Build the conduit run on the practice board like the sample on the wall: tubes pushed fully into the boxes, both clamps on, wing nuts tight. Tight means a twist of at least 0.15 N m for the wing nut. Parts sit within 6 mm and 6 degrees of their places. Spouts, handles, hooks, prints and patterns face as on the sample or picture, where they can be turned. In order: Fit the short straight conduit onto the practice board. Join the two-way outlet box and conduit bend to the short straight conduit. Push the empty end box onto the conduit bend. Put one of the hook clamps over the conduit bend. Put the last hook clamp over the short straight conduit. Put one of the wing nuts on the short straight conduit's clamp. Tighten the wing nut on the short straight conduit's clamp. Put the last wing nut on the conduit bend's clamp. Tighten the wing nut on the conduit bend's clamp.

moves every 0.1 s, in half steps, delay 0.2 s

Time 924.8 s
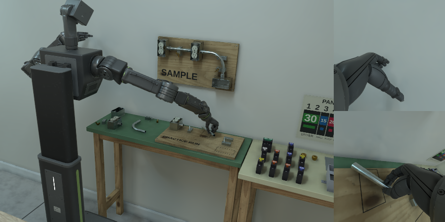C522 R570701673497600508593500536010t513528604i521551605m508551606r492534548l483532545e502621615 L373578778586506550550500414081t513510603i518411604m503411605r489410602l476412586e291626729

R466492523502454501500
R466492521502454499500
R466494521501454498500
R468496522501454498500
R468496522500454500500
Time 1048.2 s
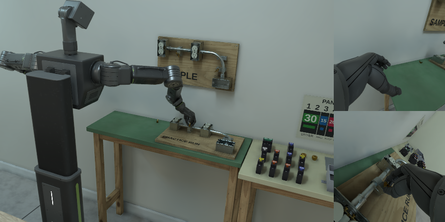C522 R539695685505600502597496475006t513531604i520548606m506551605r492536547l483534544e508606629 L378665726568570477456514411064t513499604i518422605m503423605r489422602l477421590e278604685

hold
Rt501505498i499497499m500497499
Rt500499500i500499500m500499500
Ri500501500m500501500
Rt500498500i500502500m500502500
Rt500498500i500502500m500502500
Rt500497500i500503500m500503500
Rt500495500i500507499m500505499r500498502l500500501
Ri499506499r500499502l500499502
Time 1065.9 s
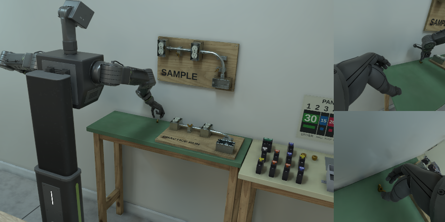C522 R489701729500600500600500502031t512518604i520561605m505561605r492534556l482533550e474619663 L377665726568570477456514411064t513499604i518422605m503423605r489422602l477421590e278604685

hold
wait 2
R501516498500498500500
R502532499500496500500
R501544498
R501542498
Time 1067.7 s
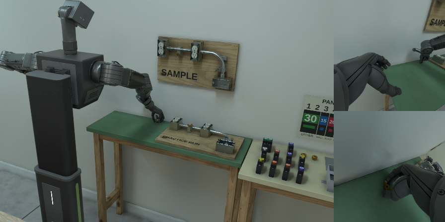C522 R490709729500600500600500504023t513522604i520557605m505557605r492534556l482533550e469625663 L378665726568570477456514411064t513499604i518422605m503423605r489422602l477421590e278604685

Rt500504500i500495500m500495500
Rt500504500i500495500m500495500
Rt500504500i500495500m500495500
Rt500502500i500495500m500497500
Rt500499500m500500499
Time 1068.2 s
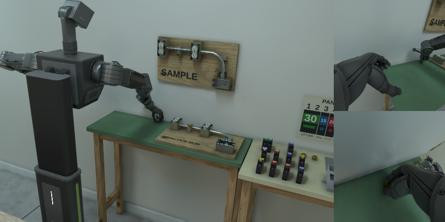C522 R490709729500600500600500504011t513526604i520550605m505550605r492534556l482533550e469625663 L378665726568570477456514411064t513499604i518422605m503423605r489422602l477421590e278604685

Rt500506498i500498499m500497498r500500499
Rt501511497i499497498m500495498r500500498l500500498
Rr500500497l501500498
hold
Ri499496499r500500498l501500498
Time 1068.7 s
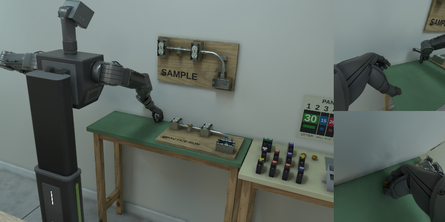C522 R490709729500600500600500504008t512527604i520547605m506548605r492534555l482533550e469625663 L378665726568570477456514411064t513499604i518422605m503423605r489422602l477421590e278604685

Rm499495498r500500498
Rr500500498l500500498
Rr500500498l500500498
Rr500500498
Rt501510497i499495498r500500498l500500498
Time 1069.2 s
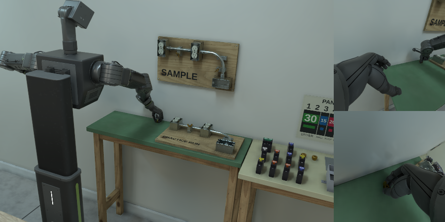C522 R490709729501600500600499504007t513528604i520548606m505548605r492534552l483533547e469625663 L378665726568570477456514411064t513499604i518422605m503423605r489422602l477421590e278604685

R501488496m500495497r500500498
R501472496r500501498l500501498
R507442492e543450496
R515414486t502511497e564426490
R533398468e585414475
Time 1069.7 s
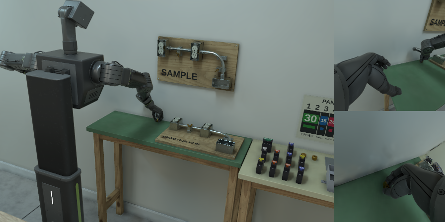C522 R490707729501600500600499504007t512528604i520547605m505548605r492534548l482534544e470624663 L378665726568570477456514411064t513499604i518422605m503423605r489422602l477421590e278604685

R555400450499498502500t502512496i499495498m500494498r499501499l500501499e597414456
R577416431e600424438
R594440417e595440426
R602462410i499494498r500501499e587456418
R605480406500498500500e577468417
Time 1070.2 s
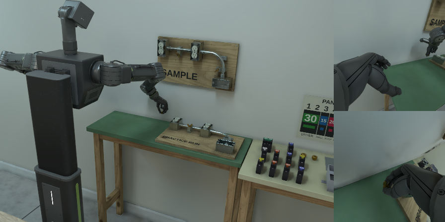C522 R499689722500600500600500505006t513529604i520548605m506548605r491535547l482535543e487608657 L378665726568570477456514411064t513499604i518422605m503423605r489422602l477421590e278604685

R608492405e568476414
R608496405e559480413
R608498405498498499500
R608500405
R608500405e543508400
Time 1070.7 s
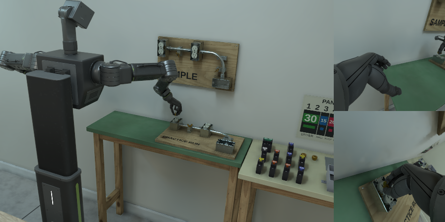C522 R520686703500600501600500506006t513529604i520547605m506548606r492536547l482535542e503601640 L378665726568570477456514411064t513499604i518422605m503423605r489422602l477421590e278604685

R608498405
R608498405500498500500
R608498405
R608498405t501511497m499493497
R608498405501498498500
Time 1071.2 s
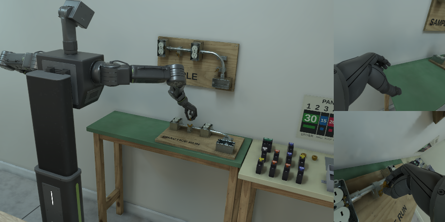C522 R542686685500600500600500507006t513529604i520547605m506548606r492536547l482535542e511601620 L378665726568570477456514411064t513499604i518422605m503423605r489422602l477421590e278604685

R608498405
R608500405
R606500404
R605502406501498498500
R602506410
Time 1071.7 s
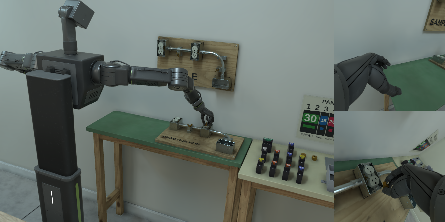C522 R564686666500600500600500508006t513528605i520547605m505548605r492536547l482535542e514602605 L378665725568570477456514411064t513499604i518422605m503423605r489422602l477421590e279604685

R597514414
R579522430
R554530452
R529528473
hold
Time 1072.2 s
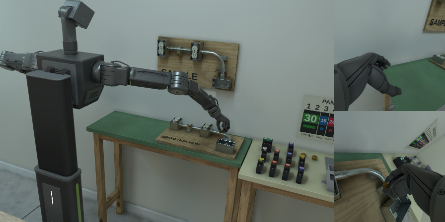C522 R584689649500600500600500509006t513528605i520547605m505548605r492536547l482535542e514605600 L378665725568570477456514411064t513499604i518422605m503423605r489422602l477421590e279604685

hold
hold
R498498499
hold
hold
Rm500494496l501499501
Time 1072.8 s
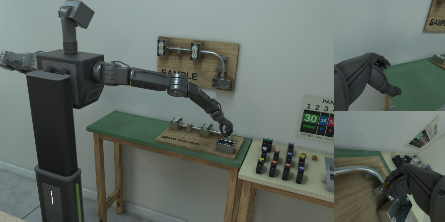C522 R586692647501600500600499509006t513528605i520547605m505548605r492536547l482535542e514608602 L378665725568570477456514411064t513499604i518422605m503423605r489422602l477421590e279604685

hold
hold
R499498498500498500500l501499501
hold
Rm499493497
hold
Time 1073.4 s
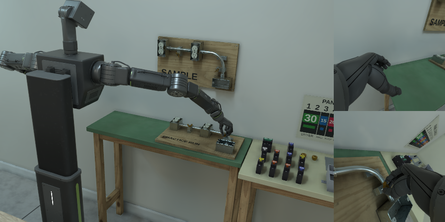C522 R586692647501600500600499510006t513528605i520547605m506548605r492536547l482534543e514609602 L378665725568570477456514411064t513499604i518422605m503423605r489422602l477421590e279604685

hold
hold
hold
R496498499
R494498500
hold
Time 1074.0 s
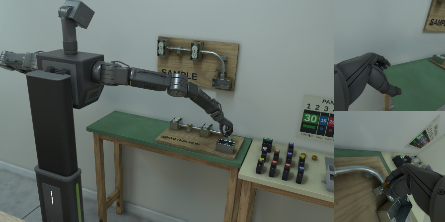C522 R586692647501600500599499510006t513528605i520547605m505547605r492536547l483534544e514609602 L378665725568570477456514411064t513499604i518422605m503423605r489422602l477421590e279604685

hold
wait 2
R498502499
R496508499
R496514501
R496514499
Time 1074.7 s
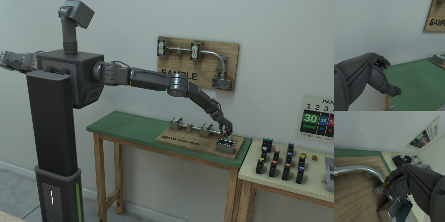C522 R586692647501600500600499510006t513528605i520547605m505547605r492536547l483534544e514609602 L378665725568570477456514411064t513499604i518422605m503423605r489422602l477421590e279604685

hold
hold
hold
hold
hold
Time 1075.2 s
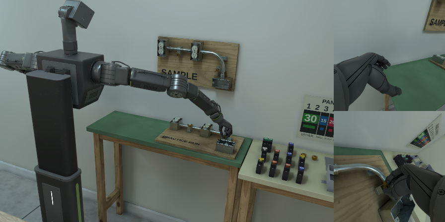C522 R586695647501600500600499510006t513529605i520547605m505548605r492536547l483534544e513610603 L378665725568570477456514411064t513499604i518422605m503423605r489422602l477421590e279604685

Rt501506498i499497499m500496498l500500501
Rt500499500i500499500m500499500l500500501
Ri500501500m500501500l501500500
Rt500498500i500502500m500502500l500500499
Rt500498500i500502500
Rt500497500i500503500m500502500
Rt500494500i500508500m500508500r500498502l500499503
Rm500509500r500498505
Rm500506500r500499504l501500505
Rm500501500r500500506
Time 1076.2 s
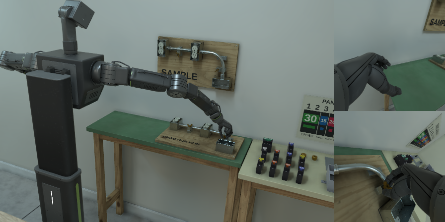C522 R586695647501600500599499510018t512523605i520554606m505555605r492535547l482533545e513610603 L378665725568570477456514411064t513499604i518422605m503423605r489422602l477421590e279604685

Rl500500502
Rr500500504l500500502
hold
hold
hold
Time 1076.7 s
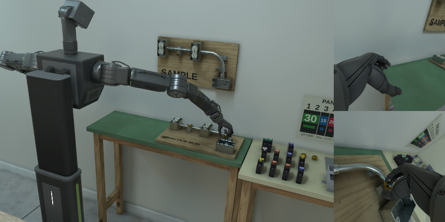C522 R586695647501600500599499510024t512521605i520557606m505558605r492534555l482533549e513610603 L378665725568570477456514411064t513499604i518422605m503423605r489422602l477421590e279604685

hold
R498494499
R498486499
R498476499e503480497
R499466498e505476491
R499464498
R499466498499500502500
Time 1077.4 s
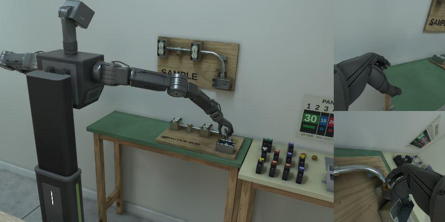C522 R586693647501600500599499510024t512521605i520557606m505558605r492534555l482533550e514609603 L378665725568570477456514411064t513499604i518422605m503423605r489422602l477421590e279604685

R498474499
R497484497
hold
hold
hold
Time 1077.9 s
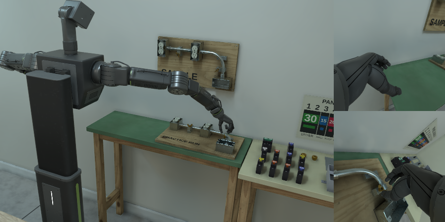C522 R586687647500600500600500510024t512521605i520557606m505558605r492534555l482533550e514605601 L378665725568570477456514411064t513499604i518422605m503423605r489422602l477421590e279604685

R498498499
Rt513505500i500511501m501504501r500499501
Rt533520494i501530497m501522504r500498512l501498504
Rt542537481i502548487m500548497r497519539l497506524
Rt532549468i501548479m498559485r493563541l490535537
Rt504551462m498547479r494588513l481563522
Rt492534473i500515489m498523486l485561502
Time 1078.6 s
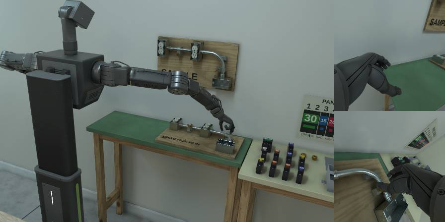C522 R586687647500600500600500510033t543536600i522585604m506579609r492533570l484532557e514605600 L378665725568570477456514411064t513499604i518422605m503423605r489422602l477421590e279604685

Rt490516488i500507493m499508492r500527488l494533492
Rt497501500i497495505m500498502r500504497l499511493
Rt497489508i492470520m499464516r501482510l500497502
Rt490478511i493440523m500425503r503442509l506468509
Rt481467507i496431513m502419473r506421480l514441493
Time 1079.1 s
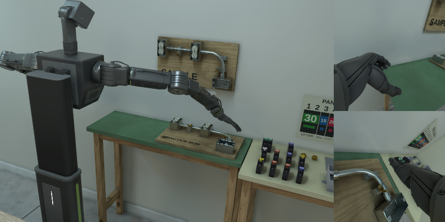C522 R586687647500600500599500510023t550585564i522617585m503624590r486616588l465595579e514605600 L378665725568570477456514411064t513499604i518422605m503423605r489422602l477421590e279604685

Rt473462498i499452503m502447460r505438460l514444473
Rt479472494r503473460l516470466
Ri500493498
Rt494496496m500499495r500500494l501499492
R501500498t498498498m500500496r500500497l501500495
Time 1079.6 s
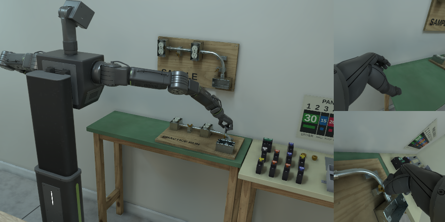C522 R586687647500600500600500510000t525544572i514543606m505537568r491534562l481533561e514605600 L378665725568570477456514411064t513499604i518422605m503423605r489422602l477421590e279604685

R512508495t499499499l500500497
R525520495t499498499i500499500
R525528495
R514530496
R500524492
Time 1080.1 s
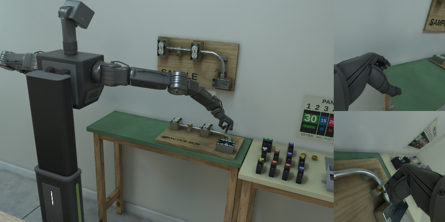C522 R588689647500600500600500510000t518537568i514540605m505536563r491534555l481532551e514608604 L378665725568570477456514411064t513499604i518422605m503423605r489422602l477421590e279604685

R490518484
R482510478
R472504475
R464500481
R457498491
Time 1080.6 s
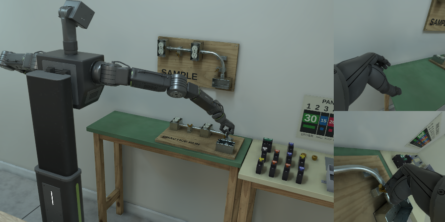C522 R588694645500600500599500510000t518537568i514540604m505536563r491534555l481532551e513610604 L378665726568570477456514411064t513499604i518422605m503423605r489422602l477421590e278604685

R461498511
R471498527
R491498537
R510498536
R524498530
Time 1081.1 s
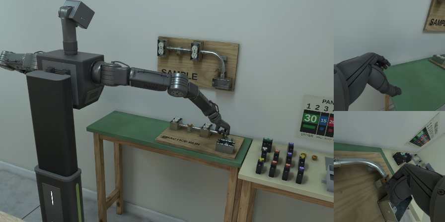C522 R582694644500600500600500510000t518537568i514541605m505536563r491534555l481532551e514607598 L378665725568570477456514411064t513499604i518422605m503423605r489422602l477421590e279604685

R534498520
R537498501
R536498484
R519500466
R500500458
